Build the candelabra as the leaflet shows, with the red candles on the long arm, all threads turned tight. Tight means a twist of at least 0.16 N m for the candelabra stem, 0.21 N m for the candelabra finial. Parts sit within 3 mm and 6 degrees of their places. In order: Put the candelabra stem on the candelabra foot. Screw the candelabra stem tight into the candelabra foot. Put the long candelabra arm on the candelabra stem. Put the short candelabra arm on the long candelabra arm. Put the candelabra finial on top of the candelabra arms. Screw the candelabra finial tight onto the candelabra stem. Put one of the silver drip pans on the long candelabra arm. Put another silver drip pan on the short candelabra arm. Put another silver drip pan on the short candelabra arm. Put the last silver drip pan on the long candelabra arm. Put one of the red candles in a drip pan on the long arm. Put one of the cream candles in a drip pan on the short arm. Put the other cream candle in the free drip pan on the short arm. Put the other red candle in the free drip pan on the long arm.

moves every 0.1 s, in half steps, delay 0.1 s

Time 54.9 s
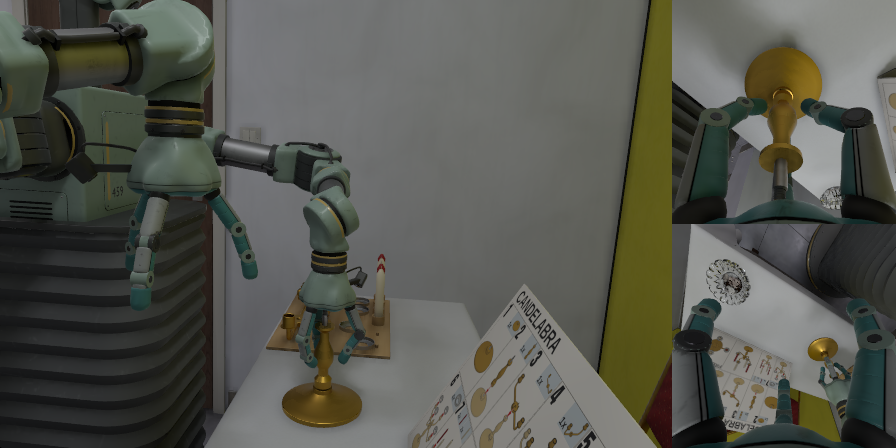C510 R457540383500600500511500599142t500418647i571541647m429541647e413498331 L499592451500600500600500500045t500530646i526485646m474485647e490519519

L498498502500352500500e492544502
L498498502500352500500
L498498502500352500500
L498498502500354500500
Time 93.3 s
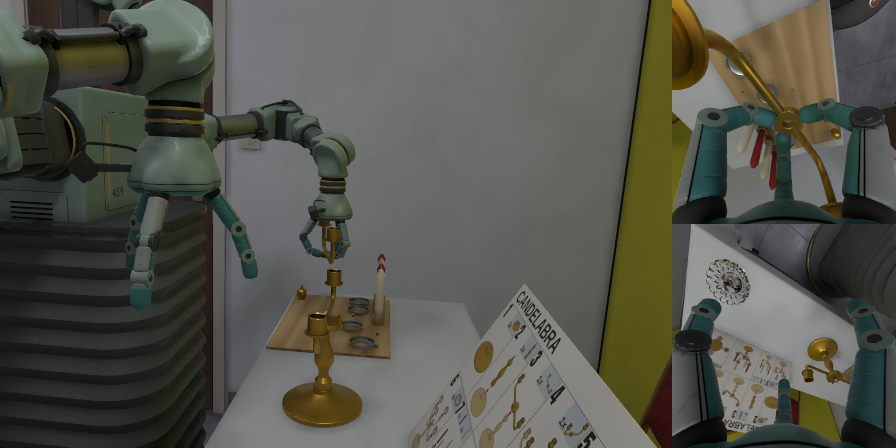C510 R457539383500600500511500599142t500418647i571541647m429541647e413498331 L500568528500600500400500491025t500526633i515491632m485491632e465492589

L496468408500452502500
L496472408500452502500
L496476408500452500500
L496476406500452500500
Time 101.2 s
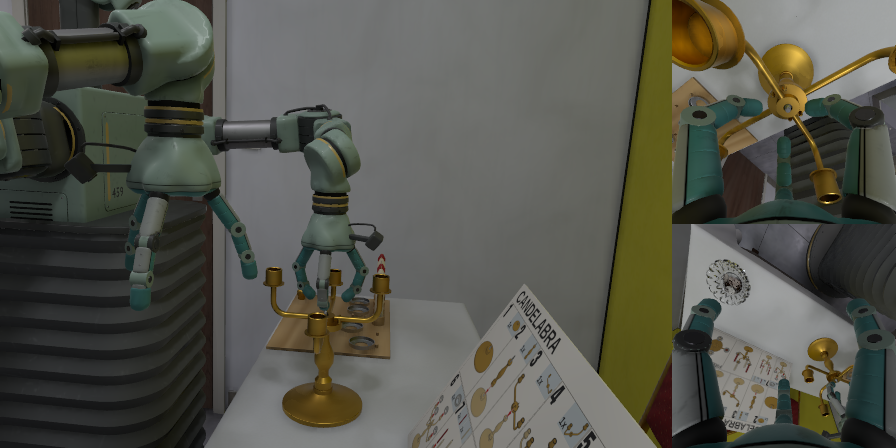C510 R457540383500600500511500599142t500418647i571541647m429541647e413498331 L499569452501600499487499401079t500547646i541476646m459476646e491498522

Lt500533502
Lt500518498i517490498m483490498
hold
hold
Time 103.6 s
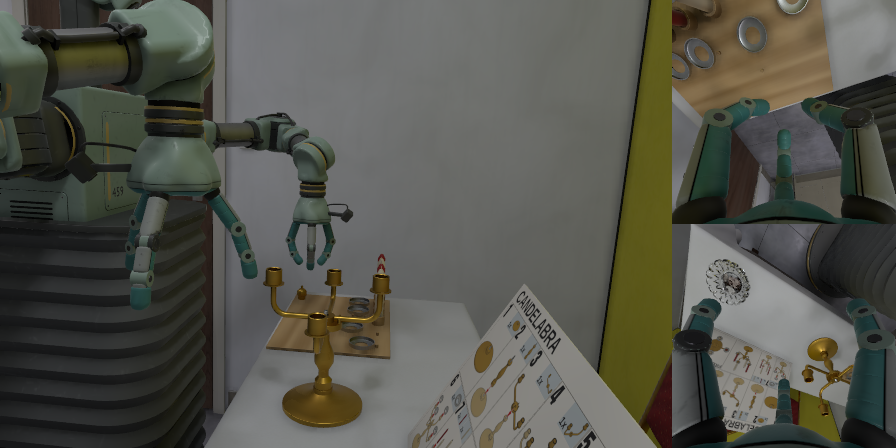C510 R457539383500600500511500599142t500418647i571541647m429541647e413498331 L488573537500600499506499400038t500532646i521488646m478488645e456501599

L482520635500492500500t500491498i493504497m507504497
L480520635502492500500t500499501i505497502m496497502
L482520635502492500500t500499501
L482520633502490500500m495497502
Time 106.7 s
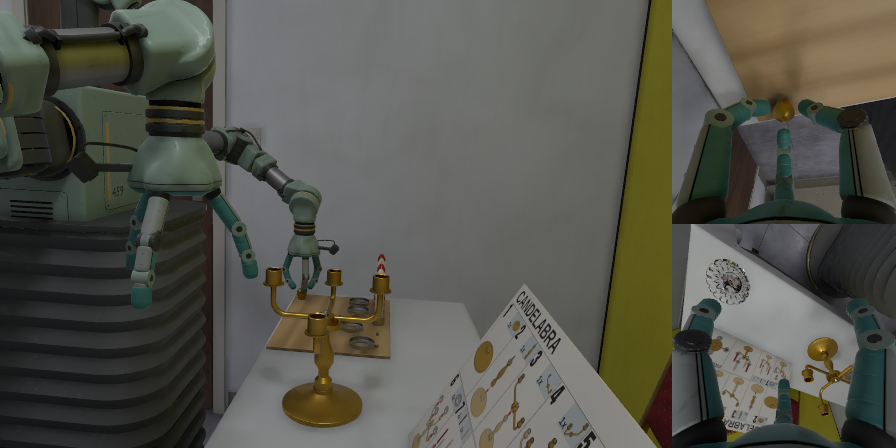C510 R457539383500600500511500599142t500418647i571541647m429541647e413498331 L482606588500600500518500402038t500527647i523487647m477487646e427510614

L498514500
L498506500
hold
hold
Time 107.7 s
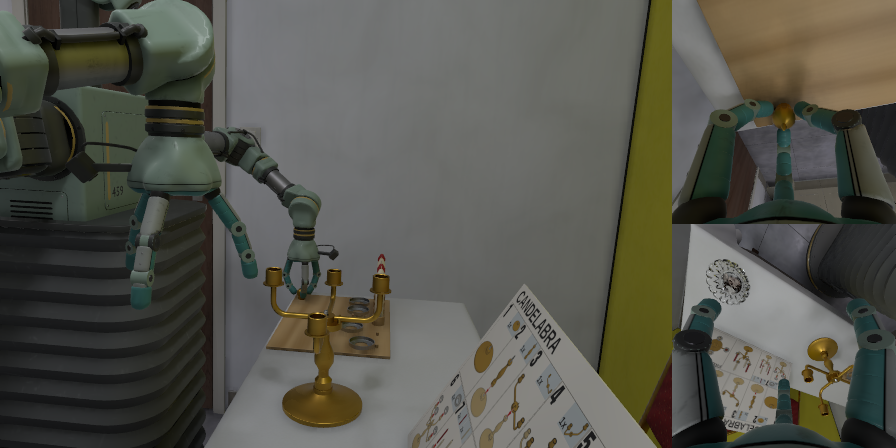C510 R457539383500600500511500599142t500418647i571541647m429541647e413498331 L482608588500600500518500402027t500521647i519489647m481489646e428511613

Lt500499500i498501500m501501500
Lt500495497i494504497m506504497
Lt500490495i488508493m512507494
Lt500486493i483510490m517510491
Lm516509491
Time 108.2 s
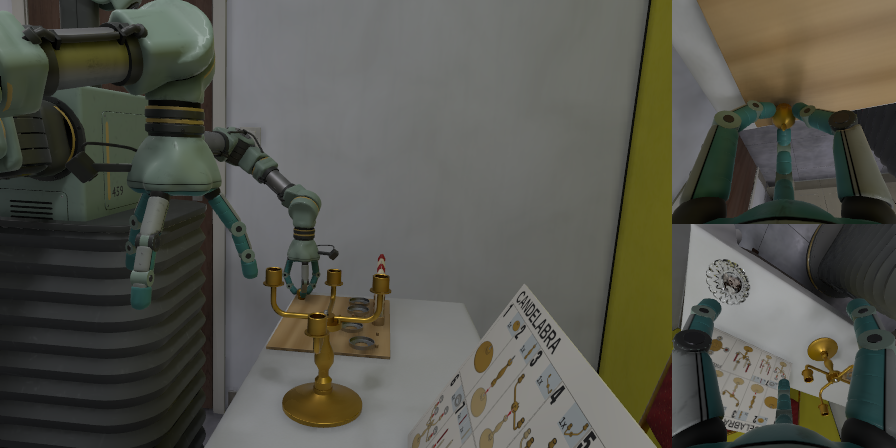C510 R457539383500600500511500599142t500418647i571541647m429541647e413498331 L482608588500600500518500402023t500519647i517491646m482490646e428511613

hold
hold
L498490498
L498482498
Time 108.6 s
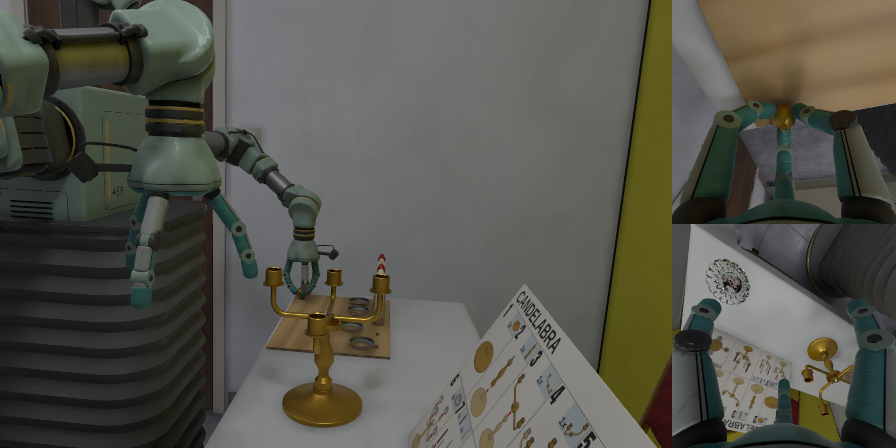C510 R457539383500600500511500599142t500418647i571541647m429541647e413498331 L482608588500600500518500402022t500518646i516491646m483490646e428511613

L498472498
L498464500
L500446498
L500424494500498500500
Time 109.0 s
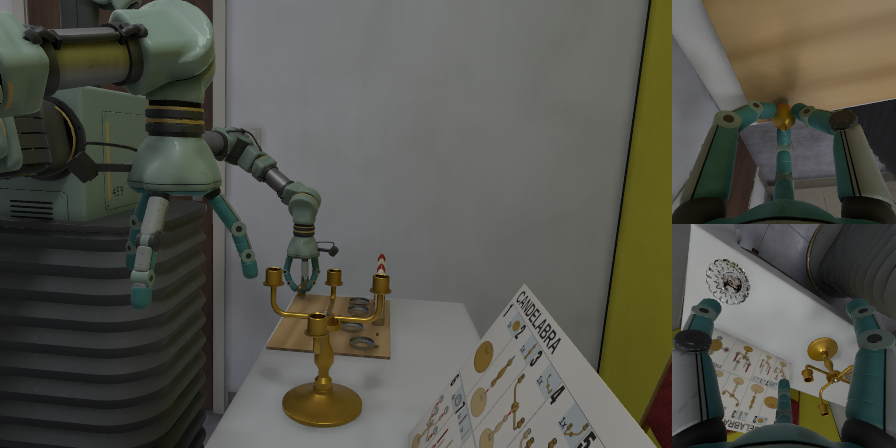C510 R457539383500600500511500599142t500418647i571541647m429541647e413498331 L482605588500600500518500402022t500518646i516491646m483490646e427510614

L501400478500492500500
L502386460500486500500
L507388432500478500500
L508400410500472500500
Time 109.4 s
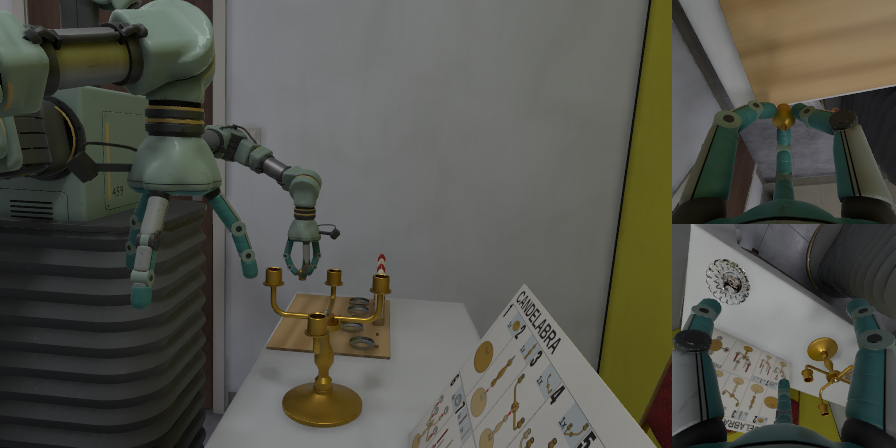C510 R457539383500600500511500599142t500418647i571541647m429541647e413498331 L482592586500600500521500402022t500518646i516491646m483490646e423508615

L511420387500464502500
L513438375500460502500e585474468
L514450367500456502500e602472458
L512456365500456500500e604472452
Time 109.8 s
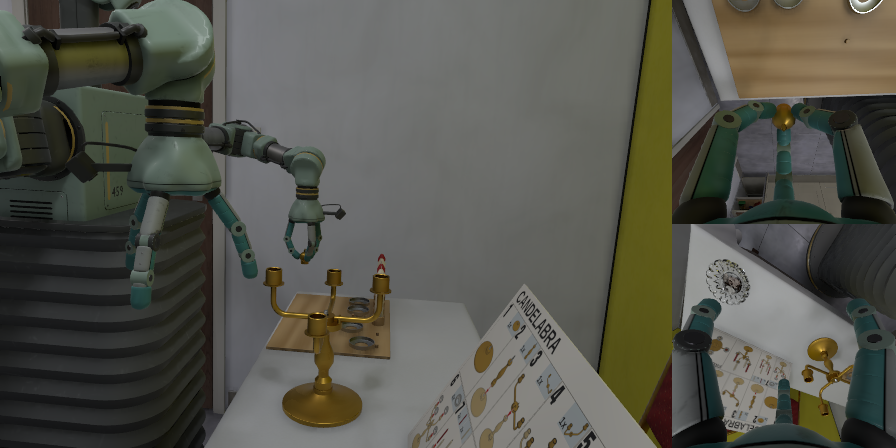C510 R457539383500600500511500599142t500418647i571541647m429541647e413498331 L485576567500600500541500409022t500518646i517491646m483490646e434504611

L512460363500454500500e610476441
L512460363500454500500
L512460363500454500500
L512460363500456500500
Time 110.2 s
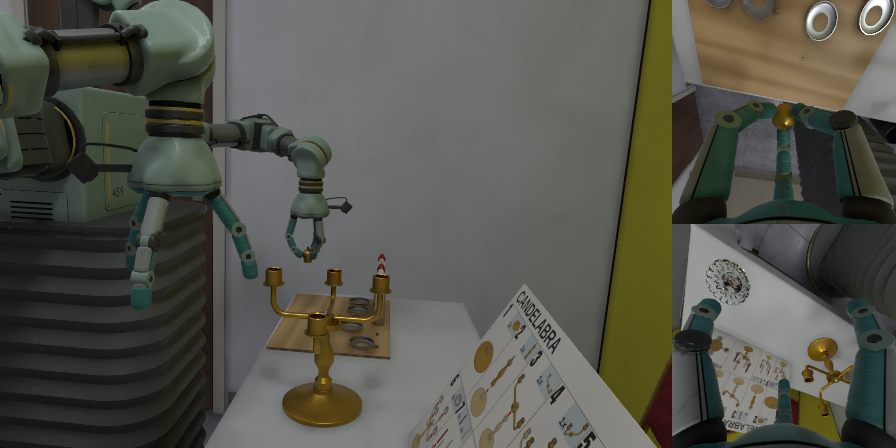C510 R457540383500600500511500599142t500418647i571541647m429541647e413498331 L487571547500600500561500420022t500518646i517491646m483490646e448501604

L512460363498456500500
L512458363498456500500
L514458365498454500500
L514458365500454500500
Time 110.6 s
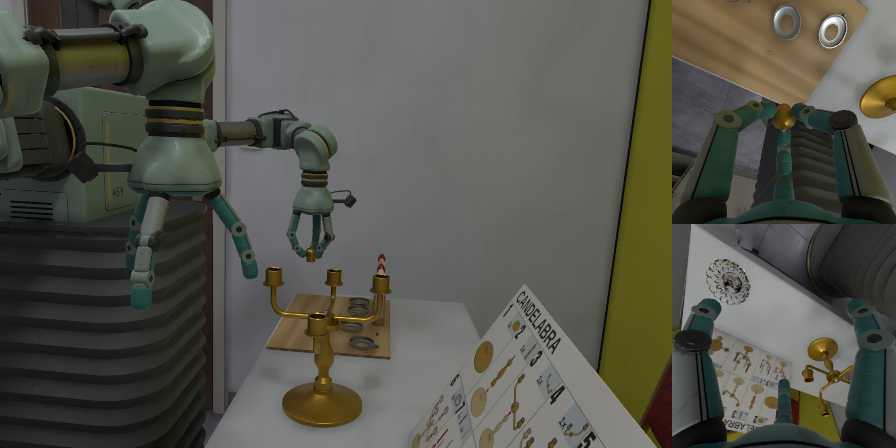C510 R457540383500600500511500599142t500418647i571541647m429541647e413498331 L490565525500600500578500438022t500518646i517491646m483490646e465498590

L512460365500454500500
L512460365500456500500
L512460365498456500500
L514460365498456500500
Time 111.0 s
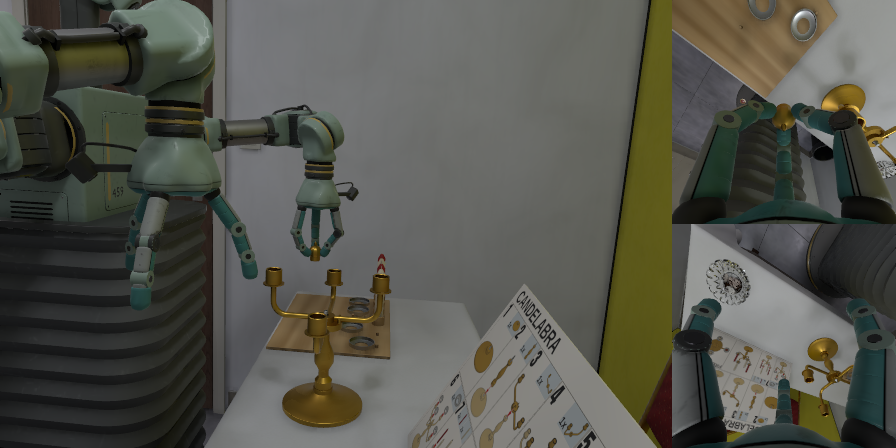C510 R457540383500600500511500599142t500418647i571541647m429541647e413498331 L493558503499600500592501460022t500518646i517491646m483490646e479496571

L512460365498454500500i484508492m515510492
L512460365500454500500
L512460367500456500500
L512462367500456500500
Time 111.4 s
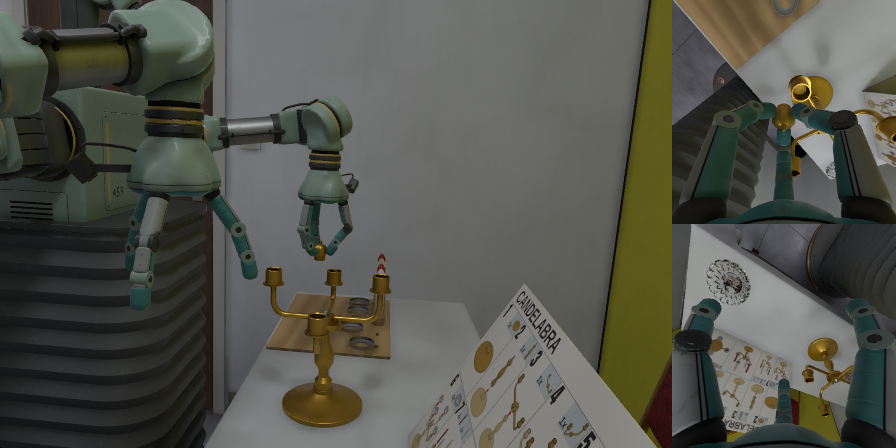C510 R457540383500600500511500599142t500418647i571541647m429541647e413498331 L496552477499600500599501488022t500518646i516491646m483490646e489493545

L513478371498458498500
L511502381498460498500
L508536412498470498500
L506564444500480500500
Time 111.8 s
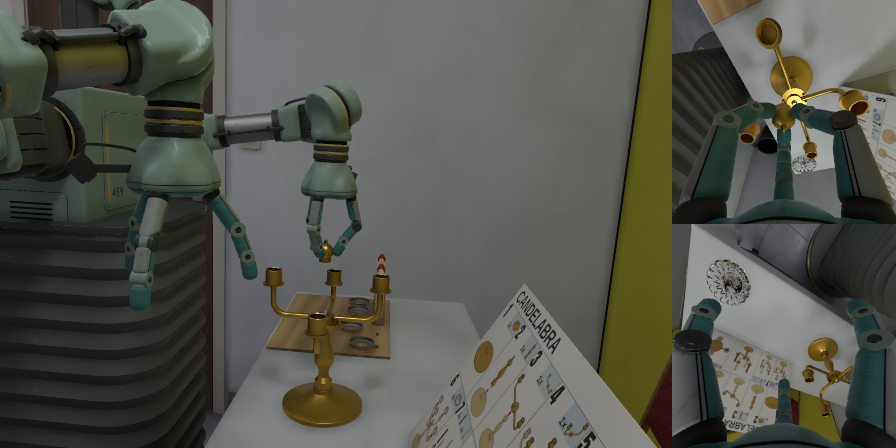C510 R457540383500600500511500599142t500418647i571541647m429541647e413498331 L498549456499600500599501512022t500518646i516491646m483490646e491494525

L501570474500490500500
L500560492
L498538500
hold
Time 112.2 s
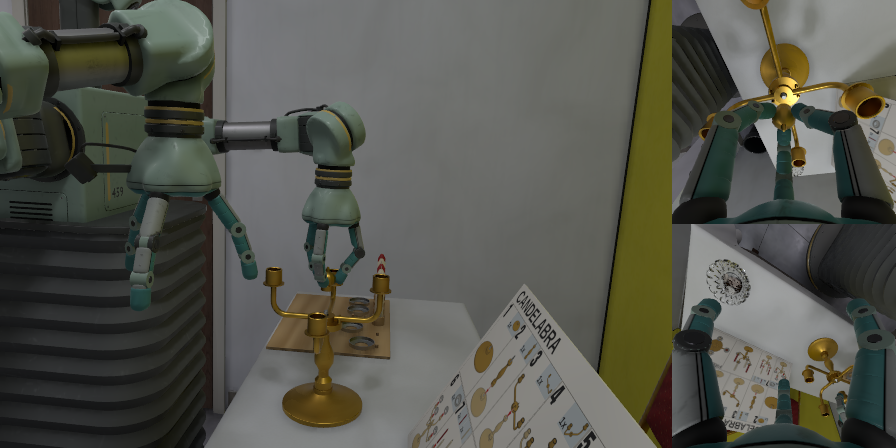C510 R457540383500600500511500599142t500418647i571541647m429541647e413498331 L499559451499600500598501518022t500518646i516491646m483490646e491500521

L498506502
hold
L498500502
hold
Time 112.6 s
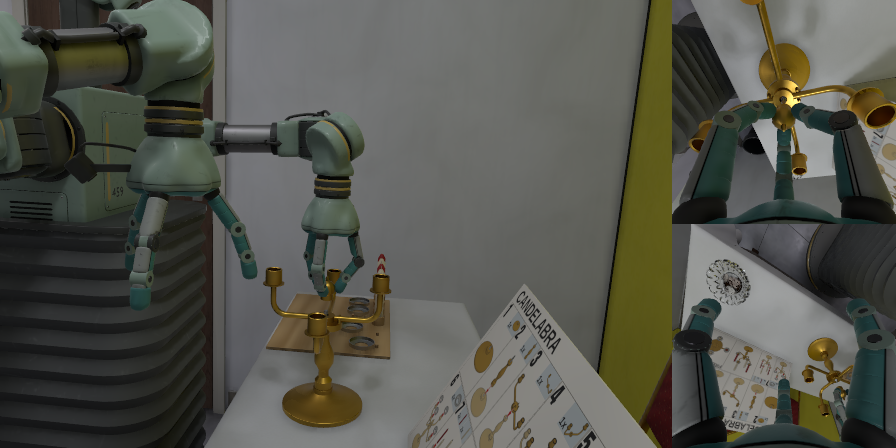C510 R457540383500600500511500599142t500418647i571541647m429541647e413498331 L499562451499600500598501518022t500518646i516491646m483490646e491502521

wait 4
L496498504
hold
hold
hold
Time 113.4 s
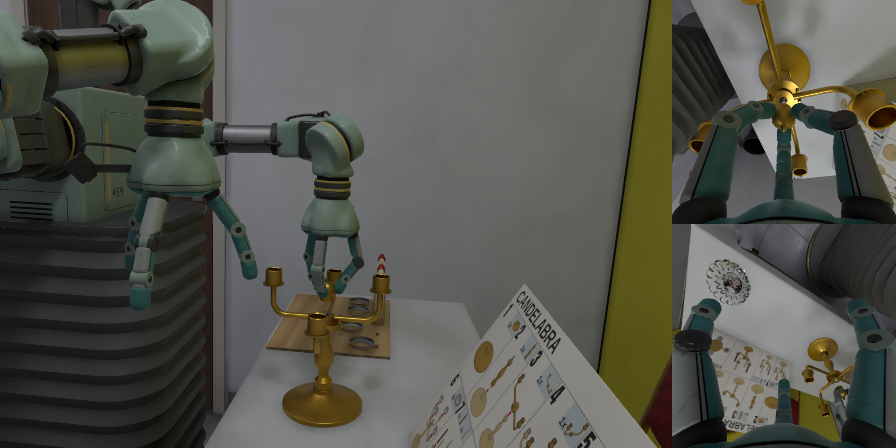C510 R457540383500600500511500599142t500418647i571541647m429541647e413498331 L499562451499600499598501518022t500518646i516491646m483490646e491502521

L498504504
L498512504498500500500
L498520504
L496522504
L498522504
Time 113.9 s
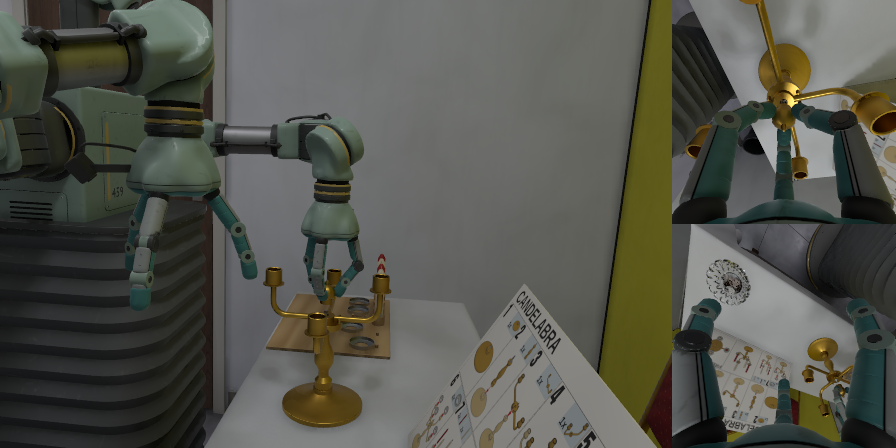C510 R457540383500600500511500599142t500418647i571541647m429541647e413498331 L499565451499600499598501518022t500518646i516491646m483490646e491504522

L498518504
L498512502
Lt500488495m516509491
hold
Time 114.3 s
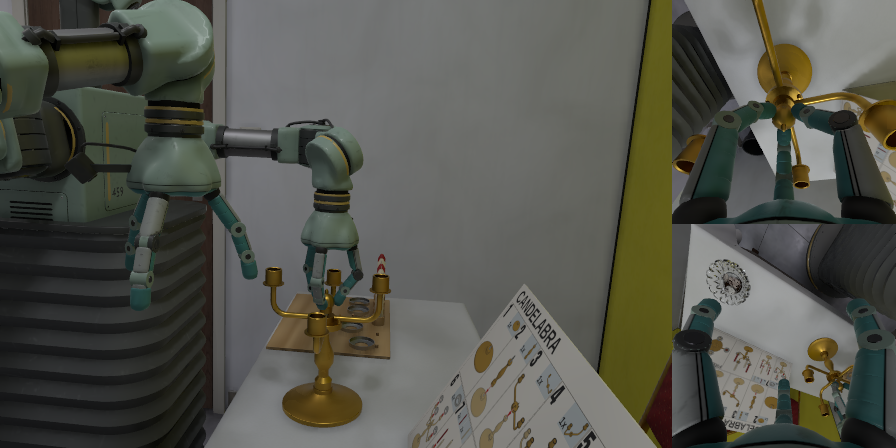C510 R457540383500600500511500599142t500418647i571541647m429541647e413498331 L499568451499600499598501518022t500518646i516491646m483490646e491506522

hold
L498498502500508500500t500486493i482510489m519511489
L498498502502514498500t500481490i476514484m525514484
L496496500502518498500t500480489m525514483
L496496500502518498500i475514484m526514483
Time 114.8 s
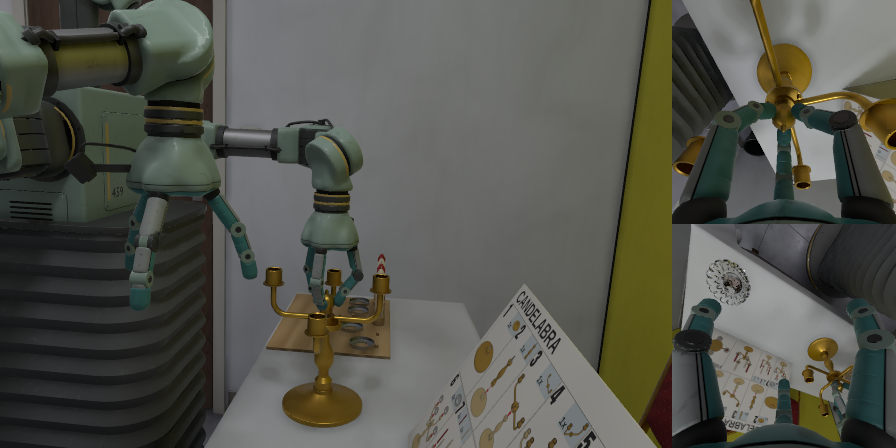C510 R457540383500600500511500599142t500418647i571541647m429541647e413498331 L499568451499600499599501515022t500518646i516491646m483490646e491506522

L496496500502532500500t500480490
L496496502500554500500
L496496502500586500500
L496496502500614500500
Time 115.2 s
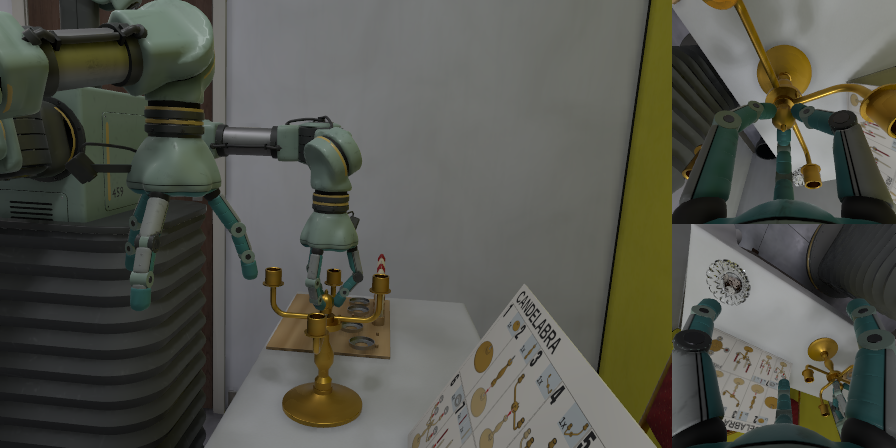C510 R457540383500600500511500599142t500418647i571541647m429541647e413498331 L499568451500600500600500498021t500518646i516491646m483490646e491504521

L498496502500632500500
L498496502500640500500
L496496502500642500500
L496496502500644500500
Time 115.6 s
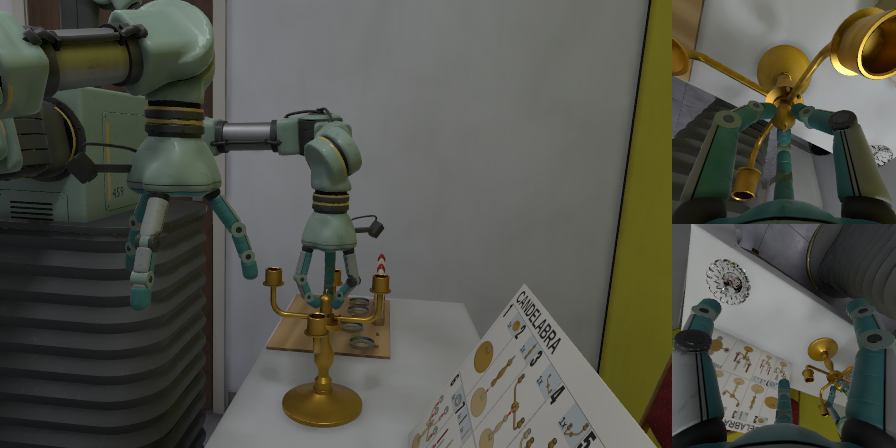C510 R457540383500600500511500599142t500418647i571541647m429541647e413498331 L499568451500600500570500428021t500518646i516491646m483490646e491498520

L496496504500644502500
L496496504500644502500
L498496504498644502500
L498496502498644500500
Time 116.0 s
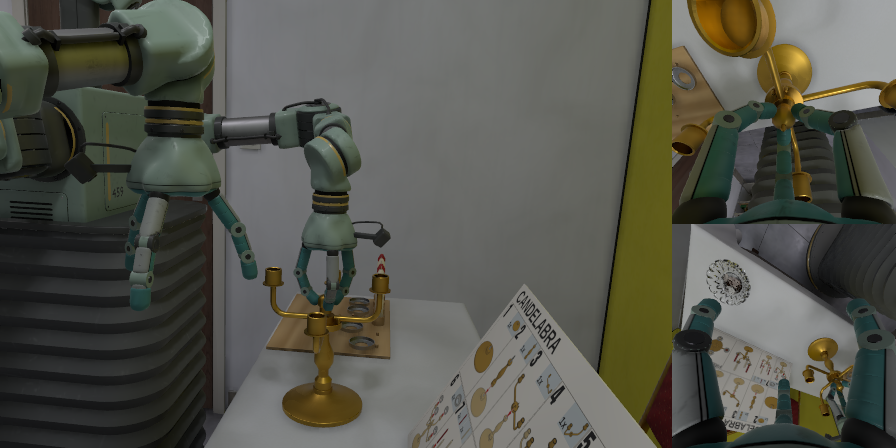C510 R457540383500600500511500599142t500418647i571541647m429541647e413498331 L499568451500600501496501400021t500518646i516491646m483490646e490494519

L498496502498644500500
L496496502500644500500
L496496504500644500500
L498496504500642500500
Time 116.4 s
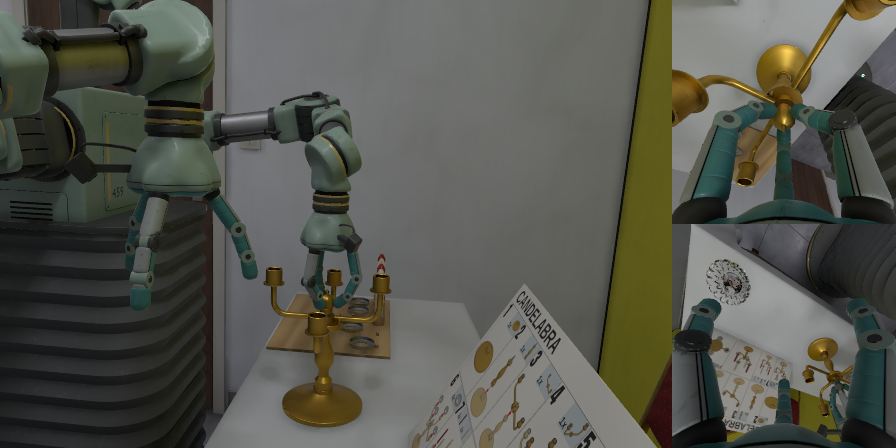C510 R457540383500600500511500599142t500418647i571541647m429541647e413498331 L499568451500600500425500434021t500518646i516491646m483490646e490490518

L498496504500642500500
L498496504500642500500
L498496504500644500500
L498496504498640500500
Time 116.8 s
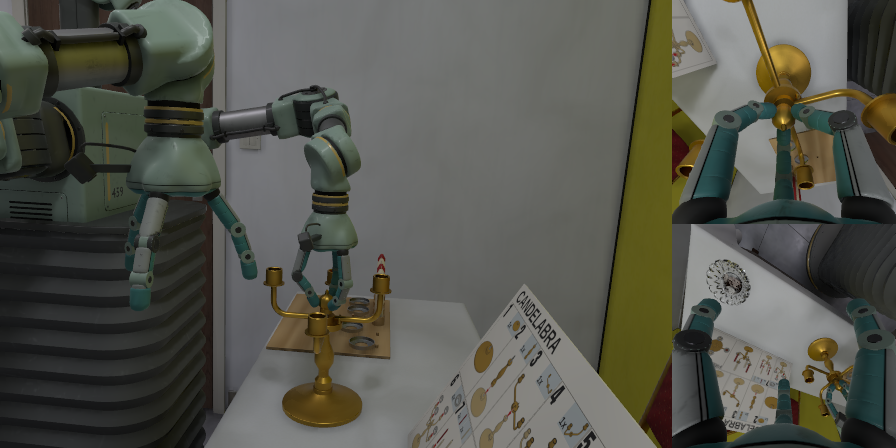C510 R457540383500600500511500599142t500418647i571541647m429541647e413498331 L498568451500600500400500509021t500518646i516491646m483490646e489487518

L498496504500622500500
L498496504500596500500
L498496504500560500500
hold
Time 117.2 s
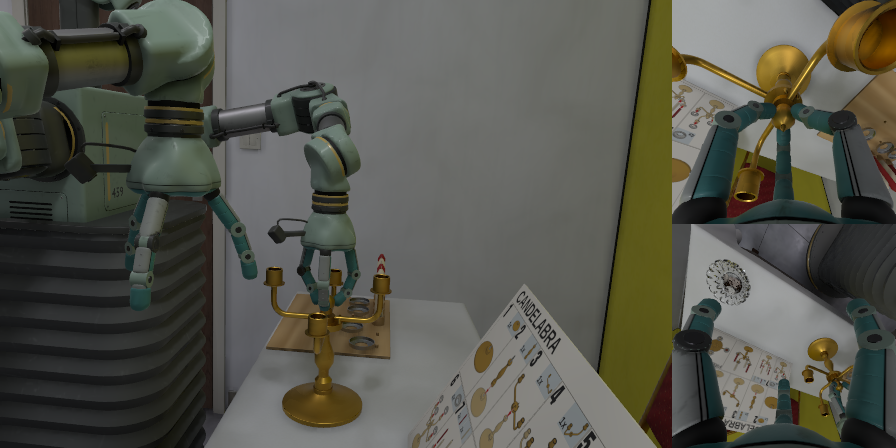C510 R457540383500600500511500599142t500418647i571541647m429541647e413498331 L498568451500600500423500564021t500518646i516491646m483490646e489486517

hold
hold
hold
Lt500485493i480511489m519512489
L498496502500498500500t500495498i493504497m507504497
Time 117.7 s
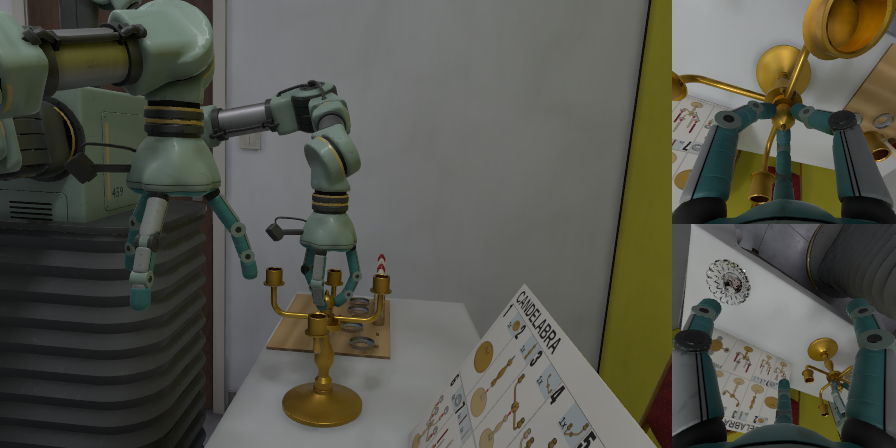C510 R457540383500600500511500599142t500418647i571541647m429541647e413498331 L498568451500600500432500574021t500518646i516491646m483490646e489486517

L498496502500494500500t500501500i501500500m499500500
L498498502500486500500t500502500i502499500m498499500
L498498502500466500500t500503500i502498500m497499500
L498498502500442500500t500503500i502498500m497498500e504516502
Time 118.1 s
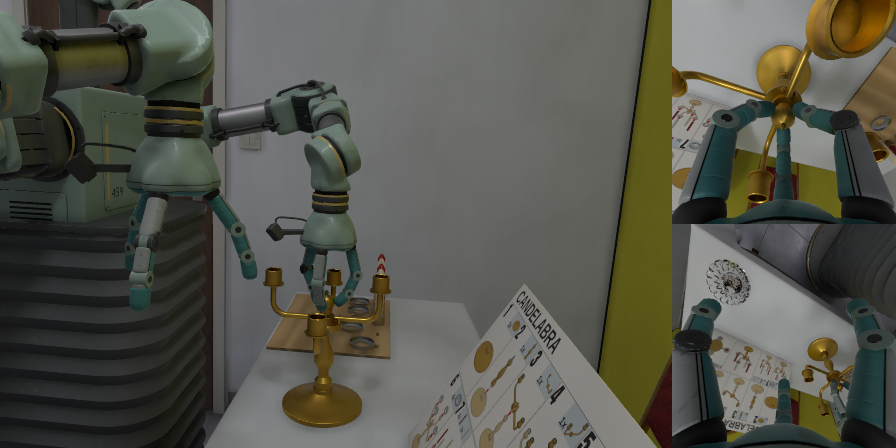C510 R457540383500600500511500599142t500418647i571541647m429541647e413498331 L498568451500600500429500571026t500520647i519490647m481489646e489486517

L498498502500408500500t500506500i504497500m495497500
L498498502500382500500m497498500
L498498502500364500500
L498498504500356498500
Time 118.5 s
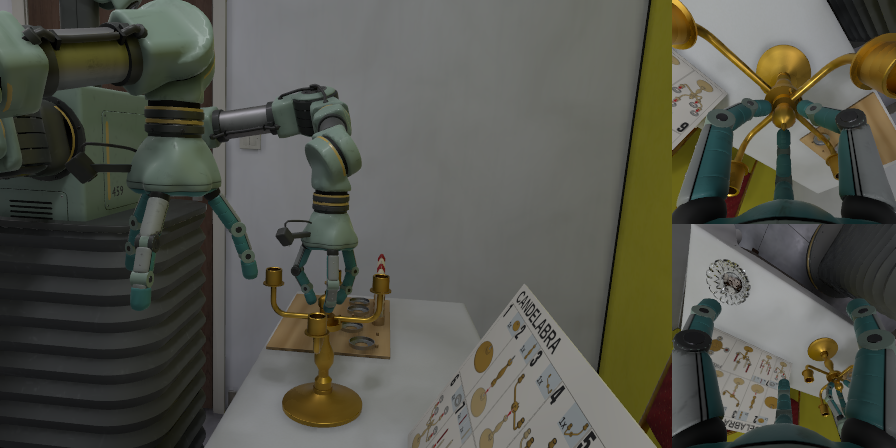C510 R457540383500600500511500599142t500418647i571541647m429541647e413498331 L499568451500600500401500517037t500527647i523487647m477486646e489488518

L498496502500354498500
L498496502500352500500
L496498502500352500500
L498498502500352500500
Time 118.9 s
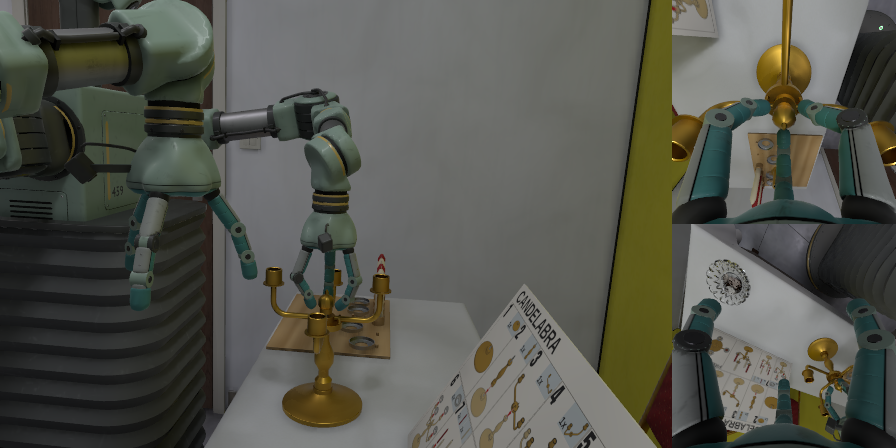C510 R457540383500600500511500599142t500418647i571541647m429541647e413498331 L499568451500600500415500447037t500527647i523487647m477486646e490490519

L498498502500354500500
L498498502500354500500
L498498502500354500500e504530502
L496498504502352500500
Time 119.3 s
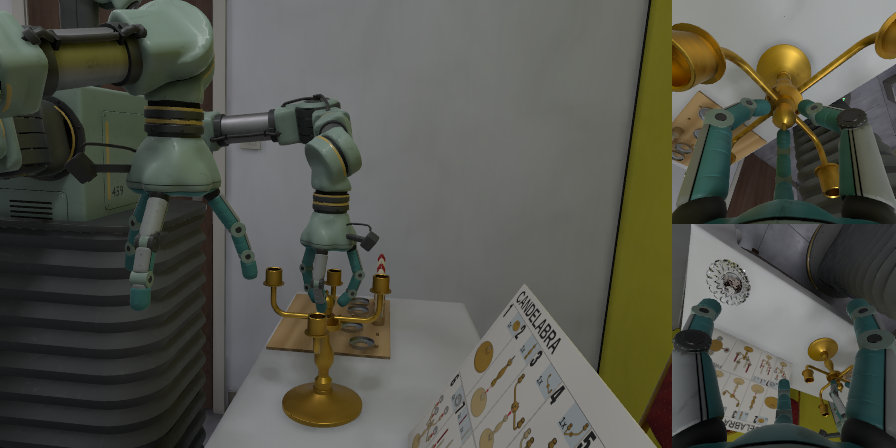C510 R457540383500600500511500599142t500418647i571541647m429541647e413498331 L499568451500600500492500400037t500527647i523487647m477486646e490494520

L498496504502352500500
L498498502502352500500
L498498502500354498500
L496498502500354498500
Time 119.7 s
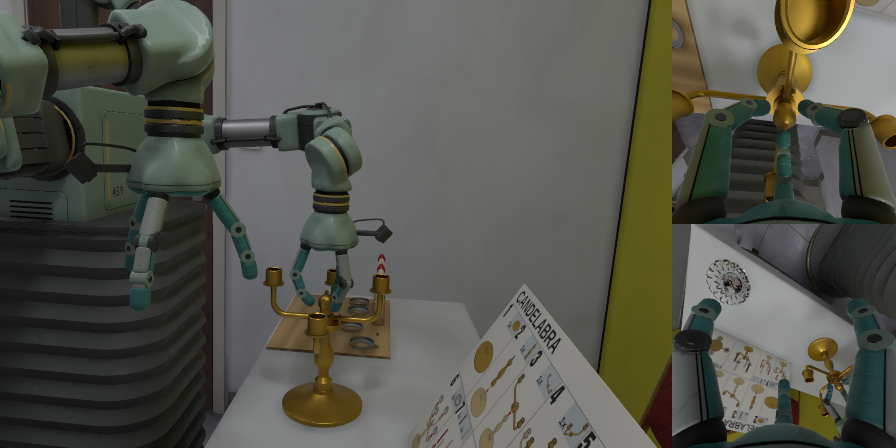C510 R457540383500600500511500599142t500418647i571541647m429541647e413498331 L499568451500600500568500427037t500527647i523487647m477486646e491498520

L496498502500354498500e502534502
L498496502500354500500
L498498502500354500500
L498498502500352500500
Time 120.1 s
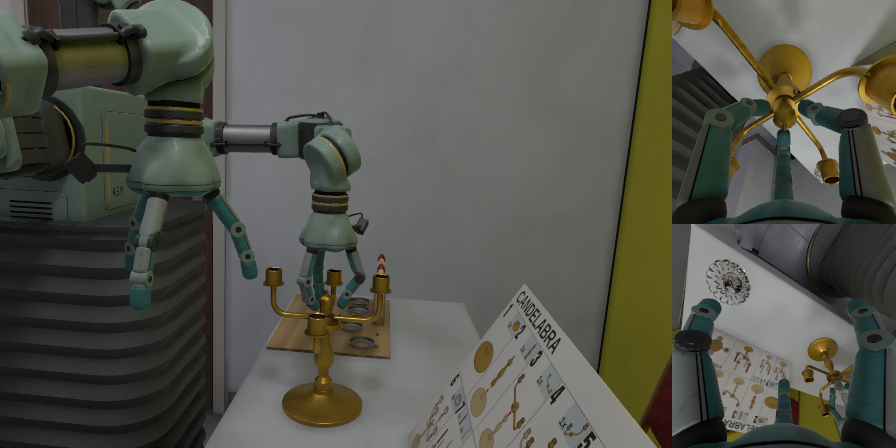C510 R457540383500600500511500599142t500418647i571541647m429541647e413498331 L499568451500600500600500501037t500527647i523487647m477486646e491503521

L498498502500352500500
L498498502500352500500
L498498502502354500500e498542496
L498498502502354500500
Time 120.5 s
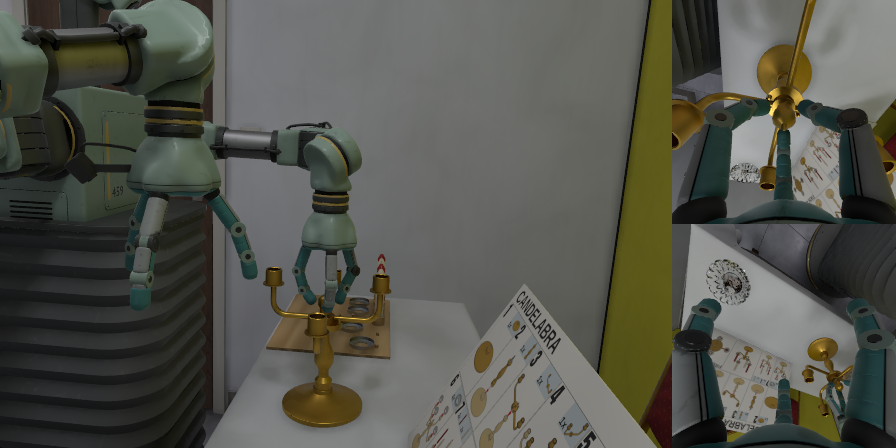C510 R457540383500600500511500599142t500418647i571541647m429541647e413498331 L499568451500600500574500567037t500527647i523487647m477486646e491508521

L496498502500354500500
L498498502500356500500
L496498502500374500500
L498498502500398500500
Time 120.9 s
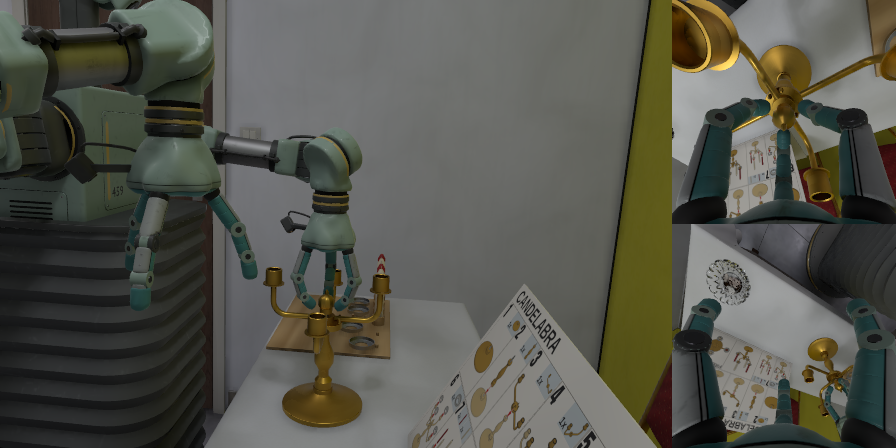C510 R457540383500600500511500599142t500418647i571541647m429541647e413498331 L499568451500600500501500600037t500527647i523487647m477486646e491514521

L496498502500436500500
L498496502
hold
hold
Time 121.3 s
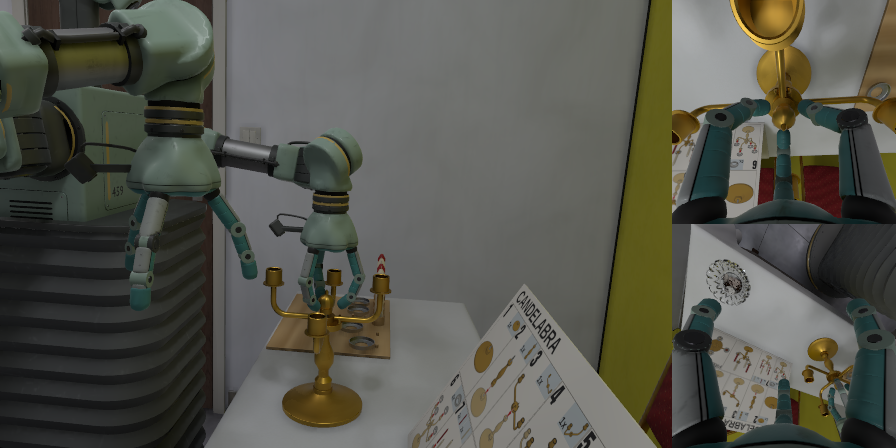C510 R457540383500600500511500599142t500418647i571541647m429541647e413498331 L499568451500600500465500594037t500527647i523487647m477486646e490518521

hold
Lt500495500i496502500m503502500
hold
Lt500495500i495502500m503502500
Lt500495500i495502500m503502500
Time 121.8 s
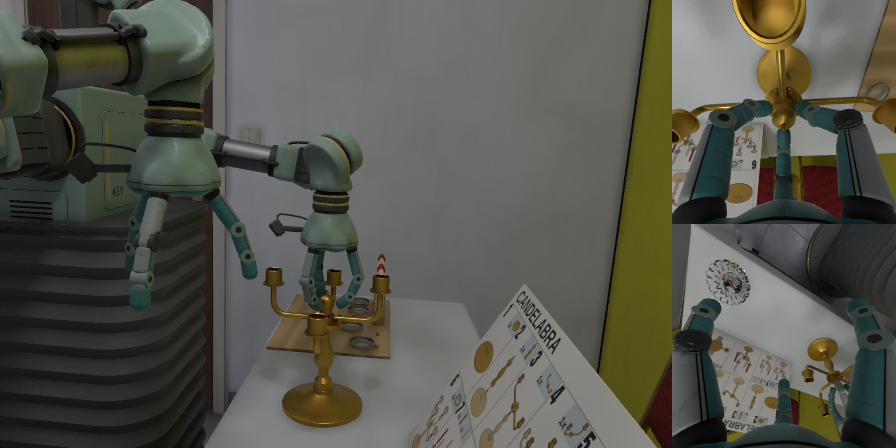C510 R457540383500600500511500599142t500418647i571541647m429541647e413498331 L499568451500600500465500594029t500522647i520489647m480488646e490518521

Lt500495500i495503500m503502500
Lt500495500i495503500m503502501
Lt500498499i498502499m500501500
Lt500491496i489507494m510506495
Lt500483491i479513487m520512488
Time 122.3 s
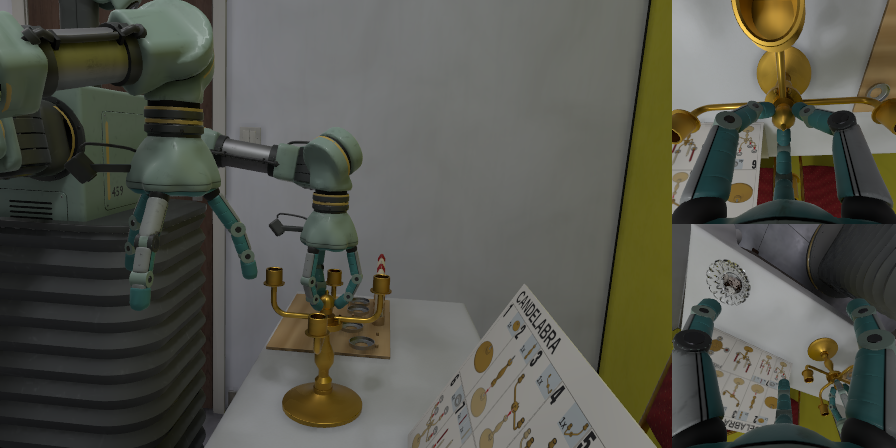C510 R457540383500600500511500599142t500418647i571541647m429541647e413498331 L499568451500600500465500594024t500519647i517490647m482489647e490518521

Lt500478488i473516482m526515483
L498498502500504500500
L498496502500528500500t500485492i481512488m518510489
L498496502500558500500t500486493i482511489m518510490
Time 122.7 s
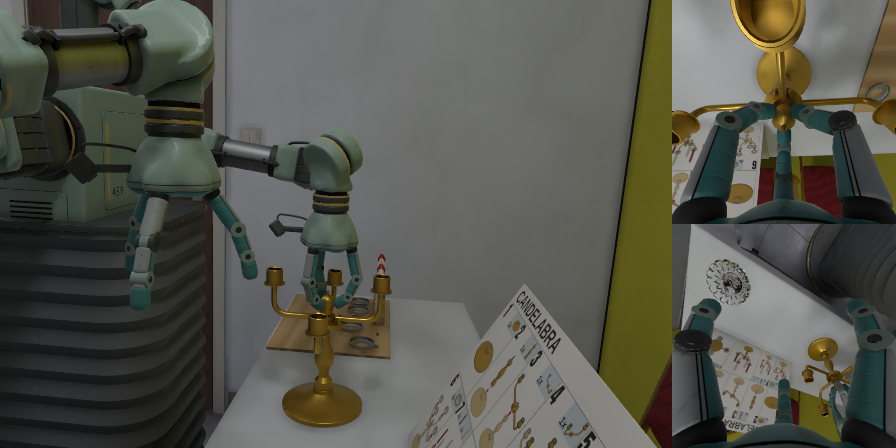C510 R457540383500600500511500599142t500418647i571541647m429541647e413498331 L499568451499600500466500594021t500518646i515490646m482490646e490518521

L498496502500594498500
L498496502500620498500t500485493
L498496502498638500500
L498496502500644500500
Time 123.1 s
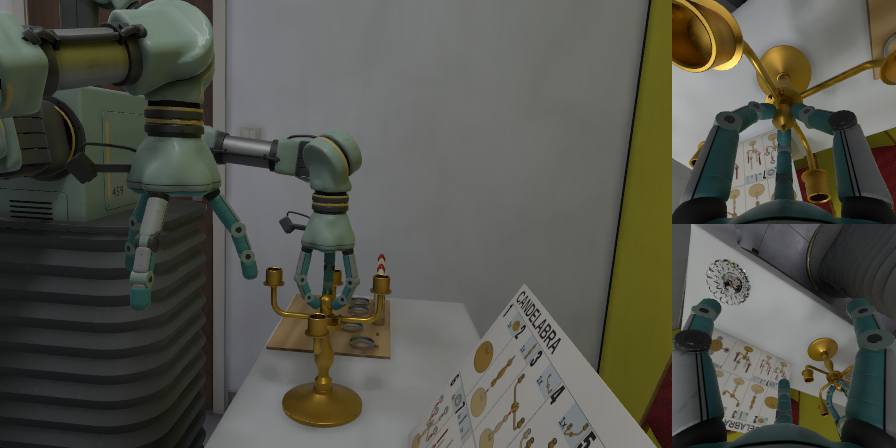C510 R457540383500600500511500599142t500418647i571541647m429541647e413498331 L499568451500600500518500598022t500518646i516490646m482490646e491514521

L498496502500646500500t500483491i480513487m521511488
L498496502500646500500t500481490i477514485m523512486e502468498
L498496502498648500500t500479489i475516483m525513484
L498498502498648502500
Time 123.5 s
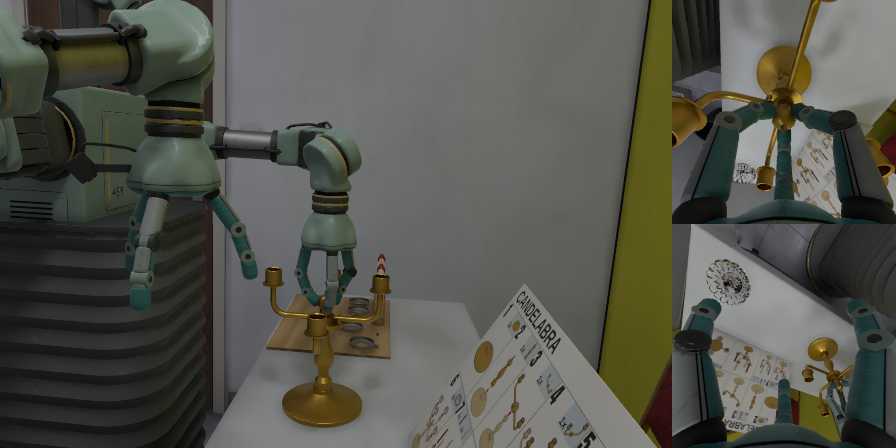C510 R457540383500600500511500599142t500418647i571541647m429541647e413498331 L499568451500600500584500554022t500518646i516490646m482490646e491507521

L498496502498648500500i475515483
L496496500500646500500
L496496502500646500500
L496496502500646500500
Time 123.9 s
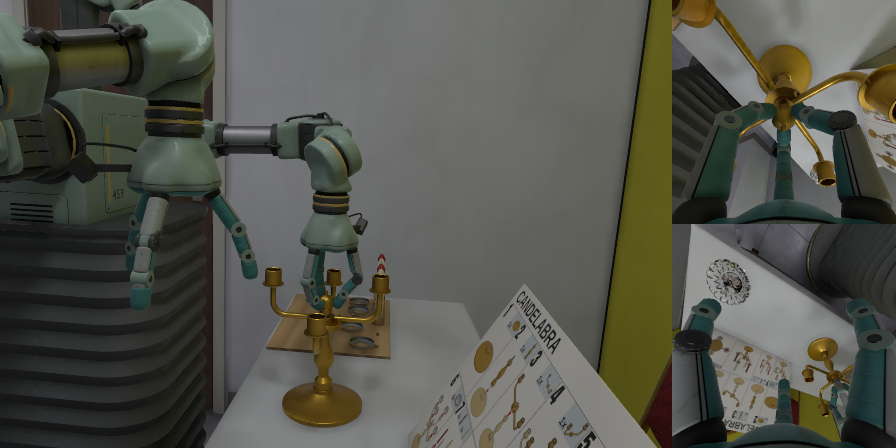C510 R457540383500600500511500599142t500418647i571541647m429541647e413498331 L499568451500600500593500464021t500518646i516491646m483490646e491501521

L496496502498648500500
L496496502498648500500
L496496502500648500500
L496496504500646500500
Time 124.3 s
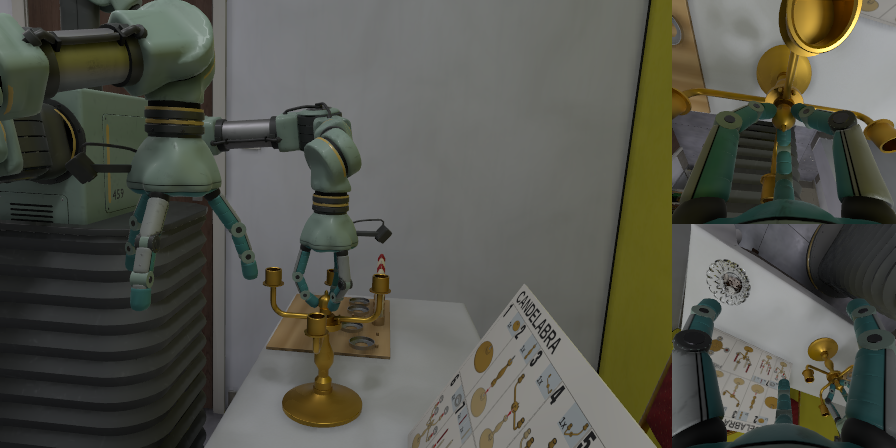C510 R457540383500600500511500599142t500418647i571541647m429541647e413498331 L499568451500600500536500407021t500518646i516491646m483490646e490496520

L496496502500646502500
L496496504500646502500
L496496502500648502500
L496496504500648500500
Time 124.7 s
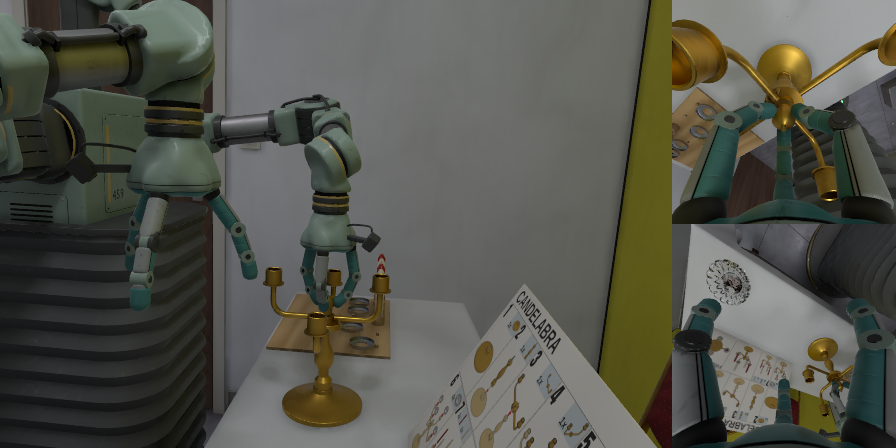C510 R457540383500600500511500599142t500418647i571541647m429541647e413498331 L499568451500600500466500406021t500518646i516491646m483490646e490493519

L498496504500648500500
L498496504500646500500
L498496504500646500500
L498496504500646500500
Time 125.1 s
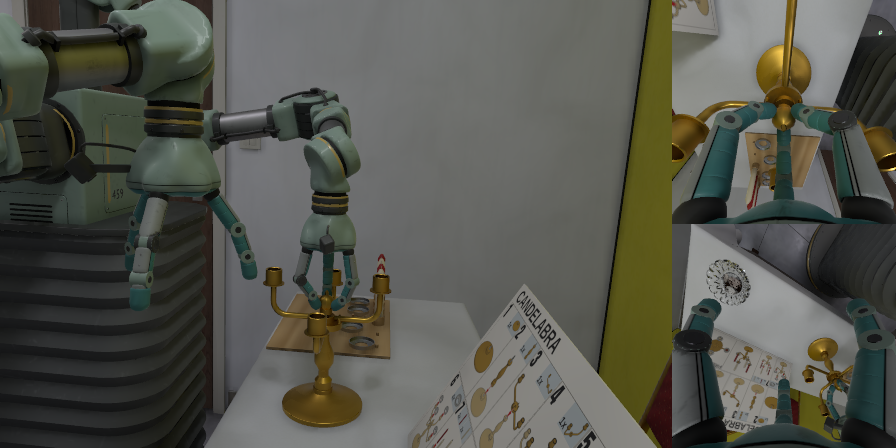C510 R457540383500600500511500599142t500418647i571541647m429541647e413498331 L499568451500600500404500472021t500518646i516491646m483490646e489489518

L498496504500648500500
L498496504500644502500
L498496506500628500500
L500496504500606500500
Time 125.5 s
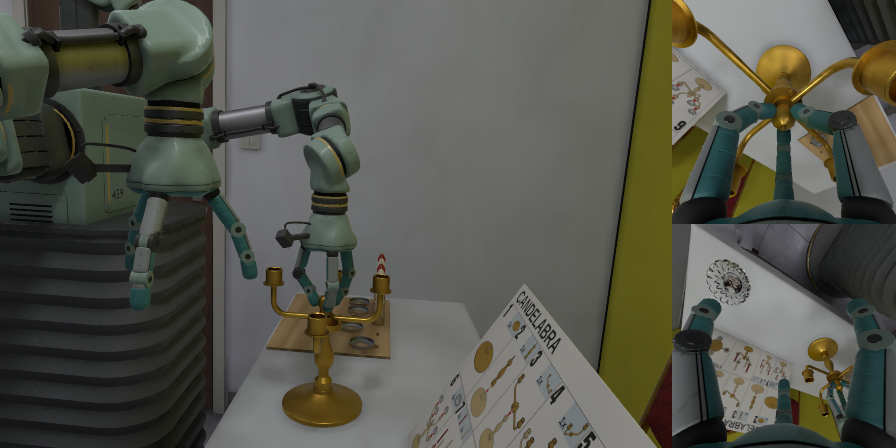C510 R457540383500600500511500599142t500418647i571541647m429541647e413498331 L498568451500600500413500550021t500518646i516491646m483490646e489487517

L500496504500570500500
Lt500482491i477513485m522513487
Lt500486493i481510489m517510491
Lt500484492i479512487m520511489
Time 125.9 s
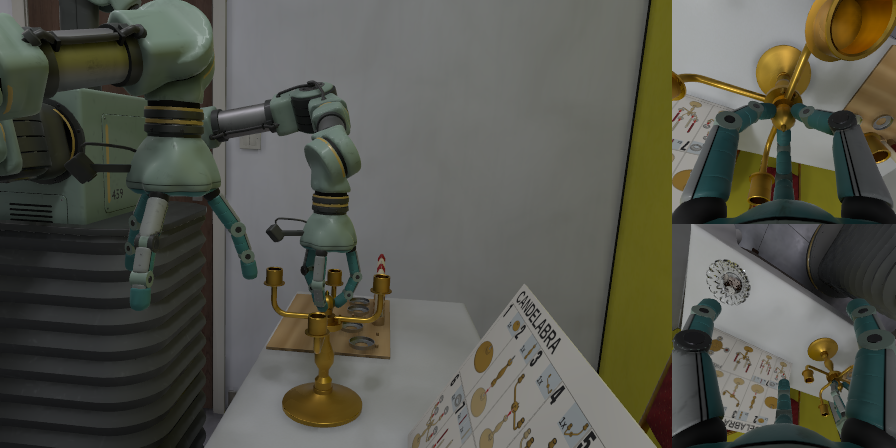C510 R457540383500600500511500599142t500418647i571541647m429541647e413498331 L498568451500600500432500574022t500518646i516490646m482490646e488486517

Lt500481490i477514484m523513486
Lt500479489i474515482m525514484
Lt500489495i486508492m513507493
Lt500501500i500500501m500500501
L498496502500496500500t500502500i501499500m499499500
L498496502500492500500t500503500i502499500m498499500
L498498502500476500500t500503499i502498499m497498499
